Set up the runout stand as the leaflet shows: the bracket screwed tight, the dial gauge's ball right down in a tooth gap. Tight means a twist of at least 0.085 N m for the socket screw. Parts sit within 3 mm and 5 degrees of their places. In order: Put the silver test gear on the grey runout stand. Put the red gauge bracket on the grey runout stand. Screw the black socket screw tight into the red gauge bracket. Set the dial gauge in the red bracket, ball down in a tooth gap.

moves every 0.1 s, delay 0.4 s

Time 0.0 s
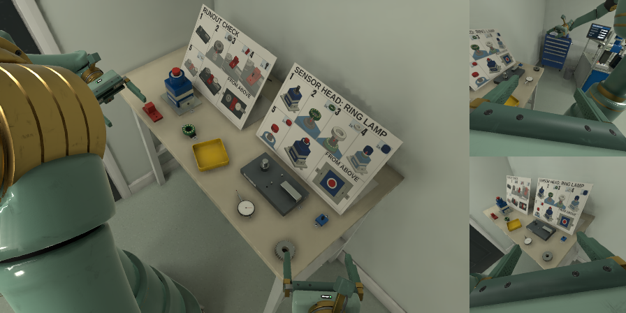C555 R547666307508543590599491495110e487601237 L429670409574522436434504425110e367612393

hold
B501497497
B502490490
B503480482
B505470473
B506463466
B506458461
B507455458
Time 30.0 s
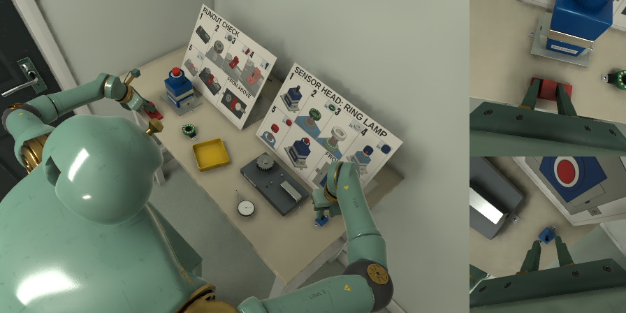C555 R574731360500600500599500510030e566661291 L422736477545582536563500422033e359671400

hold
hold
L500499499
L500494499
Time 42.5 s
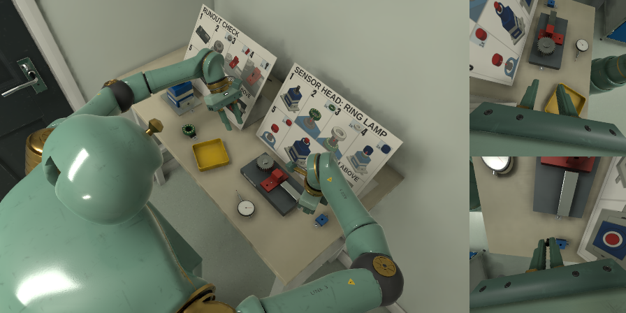C555 R556722362501600500544500590009e567652293 L504708429536582456422500437035e419668421

R478499517500482500500
R479499518500482500500
R481499520500482500500
R482500521501482500500
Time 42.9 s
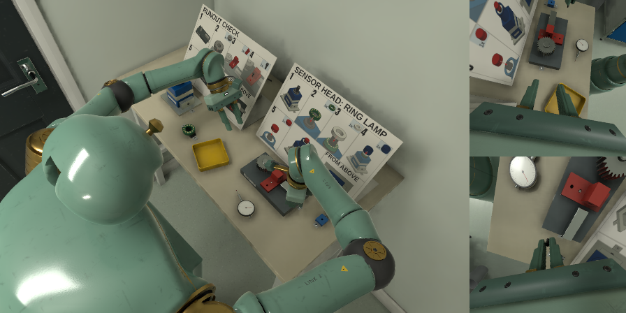C555 R547721366501600500522500598009e565651298 L504708429536582456422500437035e419668421

R484501522501482500500
R485503523500483500500
R488506523500483500500
R490508521500484500500
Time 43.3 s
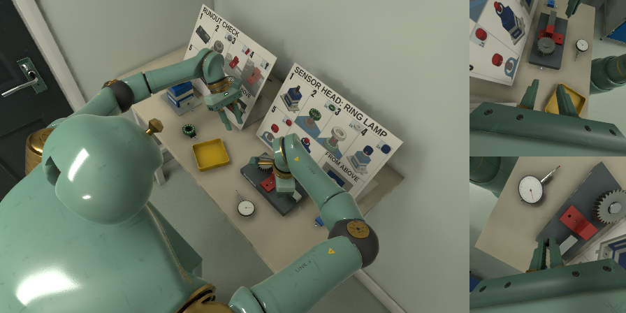C555 R538721375500600500495500600009e560650307 L504708429536582456423500437035e419668421

R494509515501487500500
R496508508501491500500
R499505502
hold
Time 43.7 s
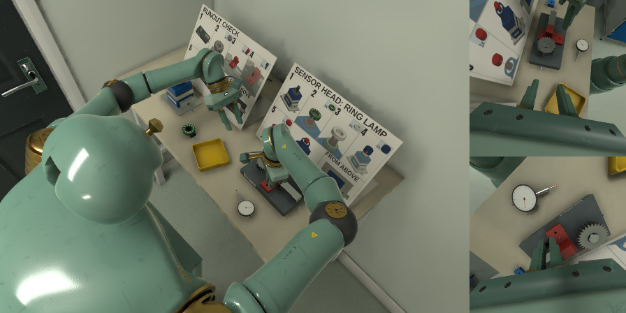C555 R532724384500600499470501595009e552650317 L504708429536582456423500437035e419668421

hold
hold
R500504500
R500509500499499500500
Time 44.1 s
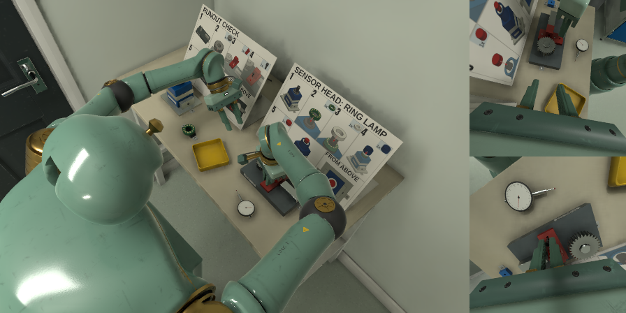C555 R531727387500600500460500592009e548652320 L504708429536582456423500437035e419668421

R500510499
R499508499500500499500
R500508499
R499508500
hold
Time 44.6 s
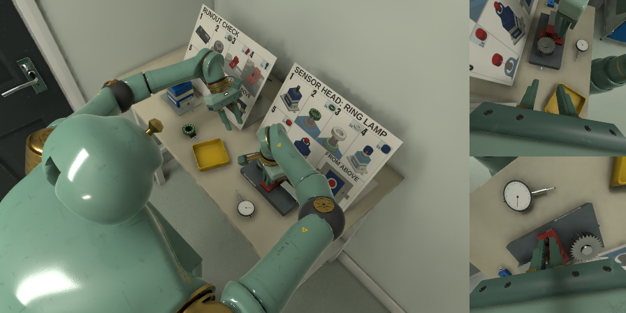C555 R531729388500600499459501591009e547654321 L504708429536582456423500437035e419668421

R499501500
hold
hold
R499501500500521500500
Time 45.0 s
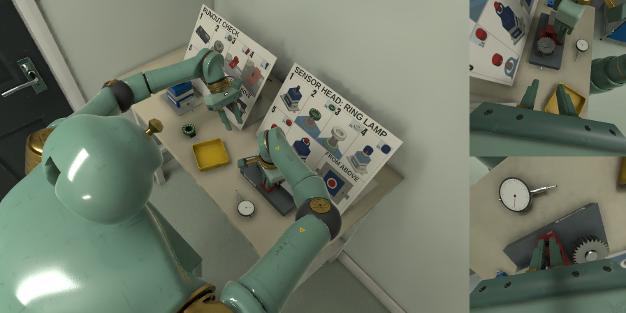C555 R531732387501600499459501591009e546655321 L504708429536582456422500437035e419668421

R499501500501543500500e500510497
R499501500501553500500
R499501500501553501500
R499501500501553501500
R499501500501553500500
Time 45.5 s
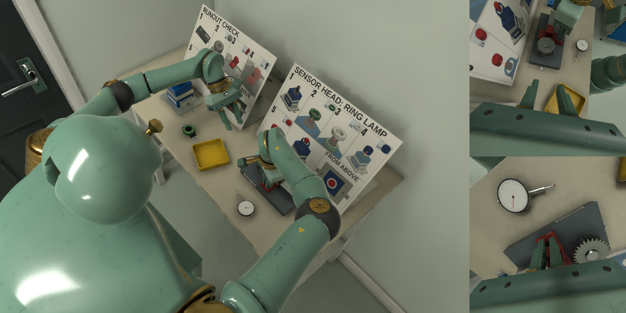C555 R531732388501600499479501598009e546657321 L504708429536582456423500437035e419668421

R499501500501554500500
R499501500501554500500
R499501500501553500500e498512497
R499501500501553500500
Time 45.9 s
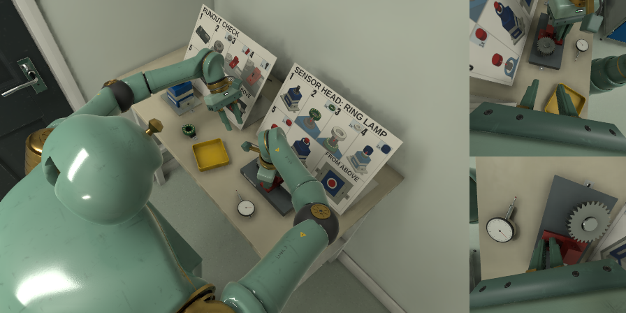C555 R531732388500600499544501590009e546660320 L504708429536582456423500437035e419667421

R499501500501554500500
R499501500501554500500
R499501500501553500500
R499501500501553500500
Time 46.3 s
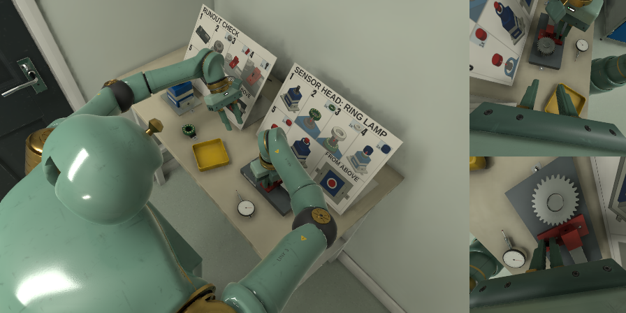C555 R531732388501600499597500523009e545664319 L504708429536582456423500437035e419667421

R499501500501554500500e498505500
R499501500501553501500e500501501
R499501500500553501500e500499501
R499501500500553500500
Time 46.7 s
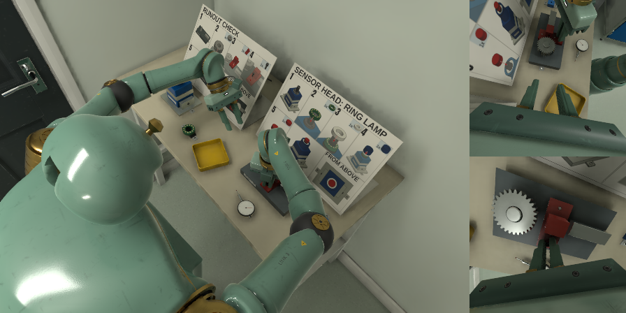C555 R531732388501600499590499456009e545667318 L504708429536582456423500437035e419667421

R499501500501554500500e500501500
R499501500501554500500
R499501500501554500500e500500500
R499500500500553500500
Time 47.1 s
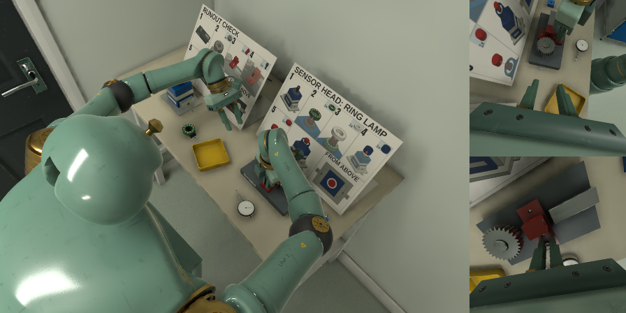C555 R531732387500600499524499403009e545668318 L504708429536582456422500437035e419668421

R499500500501553500500e501499501
R499500500501553500500
R498500500501553500500
R498500500501550501500
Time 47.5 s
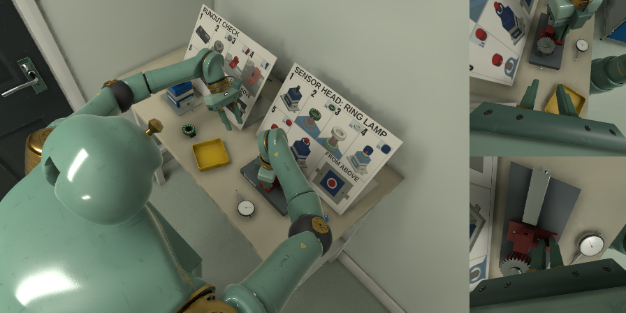C555 R531732387501600499457500410009e545668318 L504708429536582456423500437035e419667421

R498500500501531501500
R498500500500512501500
hold
R499500500500500500500
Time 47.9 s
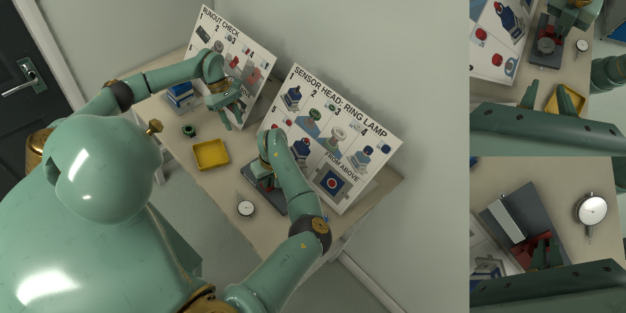C555 R531733387501600499406501466009e544669318 L504708429536582456423500437035e419668422

R499500500500500500514
R499500500500500500507
R499500500500496500500
R499500500500477500500
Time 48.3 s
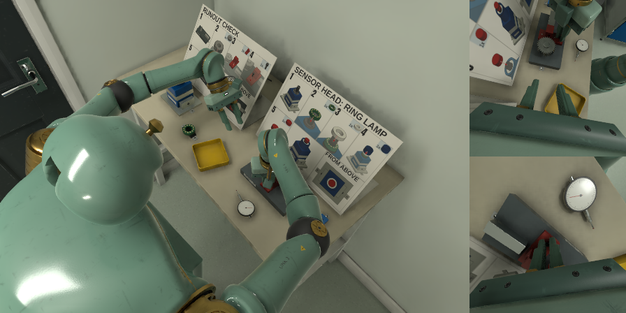C555 R531733387500600499400500494009e544670317 L504708429536582456423500437035e419668422

R500500500500456500500
R500500500500446500500
R500500500500444500500
R500500499499444500500
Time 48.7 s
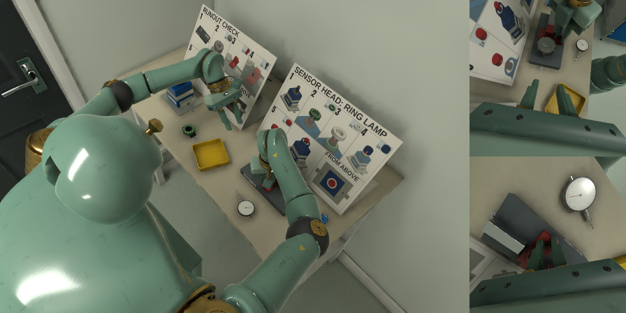C555 R531733388501600499400500492016e544671318 L504708429536582456423500437035e419668421

R501500499499445500500
R500500499499445500500
R500500499500444500500
R500500500500444501500
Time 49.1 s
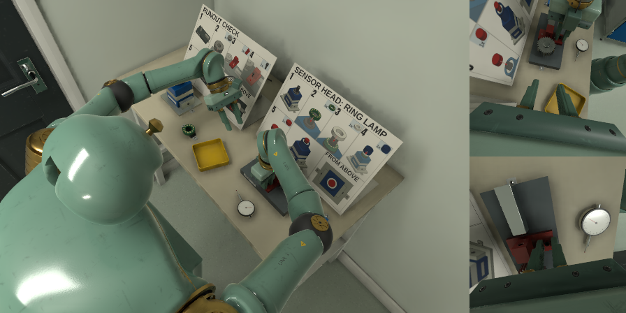C555 R531733388501600500431500428016e545667318 L504708429536582456423500437035e419668421

R500500499499445500500
R500500499499445500500
R499500499500444500500
R499500499500444500500
